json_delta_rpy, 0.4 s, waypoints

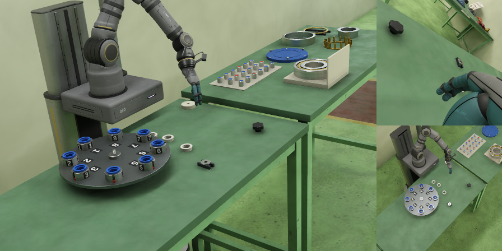R 347 174 94, 0 0 -100, 77 -64 0, 74, tips 12 -4 105, 20 83 106, 5 83 105. Base. Camera 1504 -1183 783, -61 68 -41, 77 63 -9

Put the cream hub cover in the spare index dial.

{"arm": {"position": {"x": -119.5, "y": 91.3, "z": -39.5}, "rotation": {"roll": 0.1, "pitch": 0.0, "yaw": 24.6}, "grip": 0.91, "thumb": {"thumb_x": 0.1, "thumb_y": 0.3, "thumb_z": 0.2}, "index": {"index_x": -0.2, "index_y": -0.4, "index_z": -0.5}, "middle": {"middle_x": -0.1, "middle_y": -0.6, "middle_z": 0.3}}, "base": {"forward": 0.0, "left": -0.1, "turn_left": 0.0}}
